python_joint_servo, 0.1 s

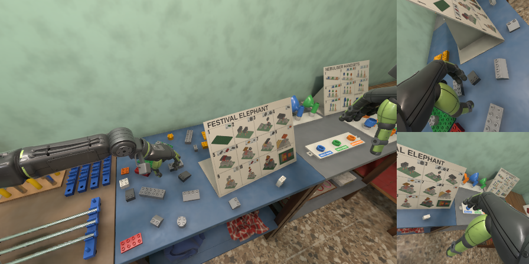R joints 91 67 -55 114 -102 96 -138, 451 -308 356, -1 0 -100, 100 1 -1, 96, tips 15 -12 123, 21 106 124, 4 106 125, -13 107 122, -28 104 102. L joints 70 63 -83 115 71 -47 11, 451 190 95, 0 0 -100, -71 70 0, 47, tips 15 -16 124, 24 -78 125, 7 -78 125, -10 -40 66, -22 -39 59. Torso joints 400. Base. Camera 106 14 598, 75 13 -65, 17 -99 0
right.servo_j([1.589, 1.166, -0.963, 1.986, -1.772, 1.684, -2.413])
right.gripper.move(0.096)
right.move_thumb(0.015, -0.012, 0.123)
right.move_index(0.021, 0.106, 0.124)
right.move_middle(0.004, 0.106, 0.125)
right.move_ring(-0.013, 0.107, 0.122)
right.move_little(-0.028, 0.104, 0.102)
left.servo_j([1.229, 1.102, -1.456, 2.015, 1.233, -0.823, 0.192])
left.gripper.move(0.047)
left.move_thumb(0.015, -0.016, 0.124)
left.move_index(0.024, -0.078, 0.125)
left.move_middle(0.007, -0.078, 0.125)
left.move_ring(-0.010, -0.040, 0.066)
left.move_little(-0.022, -0.039, 0.059)
torso.move(0.400)
base.move(0.000, 0.000, 0.000)

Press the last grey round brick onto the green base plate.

left.servo_j([1.213, 1.110, -1.466, 2.092, 1.286, -0.814, 0.064])
left.move_middle(0.006, -0.078, 0.125)
